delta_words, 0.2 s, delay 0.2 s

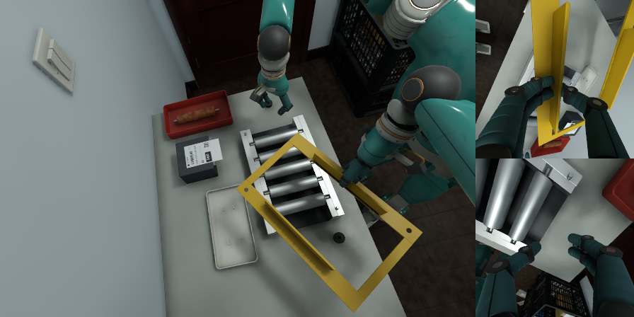R 28 626 453, -1 100 2, -75 -2 66, 42, tips 0 -30 145, 12 28 146, -12 29 146. L 177 541 180, -31 91 -27, -68 -41 -61, 1, tips 0 10 145, 12 -8 146, -12 -8 146. Base. Camera 1547, -12 90 41, 99 13 0

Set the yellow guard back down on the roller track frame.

R left 10 down 27 away 83 tipnear 1 ccw 22 tipright 1 open 1t500500500i500500500m500500500 L left 27 down 13 away 91 tipnear 1 cw 23 tipleft 1 close 1t500468478i500521489m500520490 B500500500
